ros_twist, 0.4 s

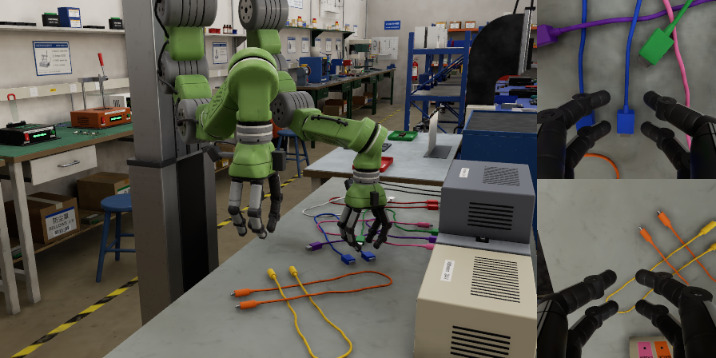R 360 -441 190, 0 0 -100, 0 100 0, 19, tips 19 -17 146, 18 17 147, -18 17 147, -18 -17 147. L 456 -57 35, 0 0 -100, 73 68 0, 33, tips 19 25 147, 18 -25 146, -18 -25 147, -18 24 147. Base. Camera 721 -1175 487, -40 88 -25, 91 41 -2

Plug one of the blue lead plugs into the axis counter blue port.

right_twist: {linear: {x: 0.000, y: 0.001, z: 0.000}, angular: {x: 0.00, y: 0.00, z: 0.00}}
right_gripper: {position: 0.018}
right_thumb: {thumb_x: 0.000, thumb_y: 0.000, thumb_z: 0.000}
right_index: {index_x: 0.000, index_y: 0.000, index_z: 0.000}
right_middle: {middle_x: 0.000, middle_y: 0.000, middle_z: 0.000}
right_ring: {ring_x: 0.000, ring_y: 0.000, ring_z: 0.000}
left_twist: {linear: {x: -0.002, y: 0.000, z: -0.042}, angular: {x: 0.00, y: 0.00, z: 0.00}}
left_gripper: {position: 0.034}
left_thumb: {thumb_x: 0.000, thumb_y: 0.000, thumb_z: 0.000}
left_index: {index_x: 0.000, index_y: 0.000, index_z: 0.000}
left_middle: {middle_x: 0.000, middle_y: 0.000, middle_z: 0.000}
left_ring: {ring_x: 0.000, ring_y: 0.000, ring_z: 0.000}
cmd_vel: {linear: {x: 0.000, y: 0.000}, angular: {z: 0.000}}
